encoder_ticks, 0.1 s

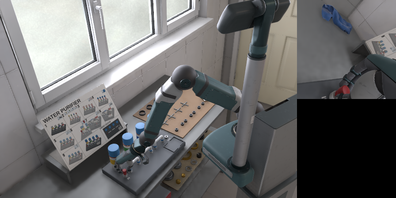R joints -59 49 109 -19 -3, 345 499 74, 6 4 -100, 48 87 6, 13, tips 15 32 125, 21 60 125, 4 60 125. Torso joints 695. Base. Camera -571 822 1166, 72 -39 -57, -51 -86 -6
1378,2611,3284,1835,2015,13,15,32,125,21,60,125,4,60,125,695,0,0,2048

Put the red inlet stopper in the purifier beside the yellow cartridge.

1378,2618,3280,1832,2015,0,16,43,122,21,53,123,4,58,124,695,0,0,2048
